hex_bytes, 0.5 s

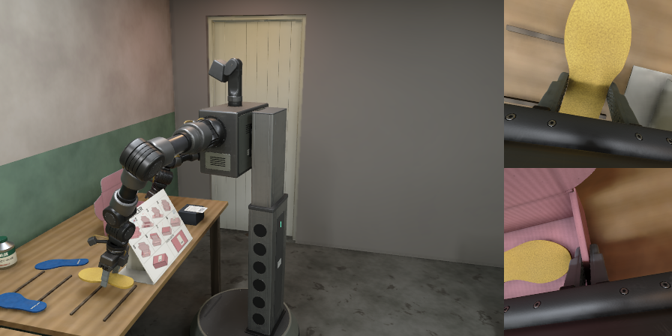R -549 771 1865, -50 86 12, 23 0 97, 8. L -497 756 1170, -29 95 7, 22 0 97, 56. Base. Camera 816, 0 28 96, 100 -1 0

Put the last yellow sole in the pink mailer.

800800800800800800FFFAB982F8217C17FA8BF93F800800800
